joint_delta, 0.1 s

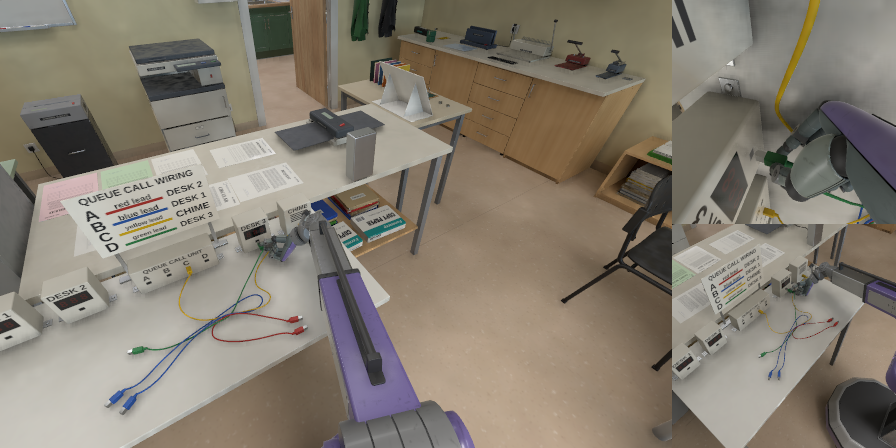R joints 25 75 212 55 -71 90, 790 -133 46, 64 77 0, -6 4 -100, 0, tips 15 41 121, 17 64 122, 7 32 71, -8 29 64, -17 31 56. Torso joints 681. Base. Camera 24 120 828, 60 -45 -66, -60 -80 0

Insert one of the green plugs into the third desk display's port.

R498501504500501502501t503516493i502483495m500500499r500500499l501500501 B500500500
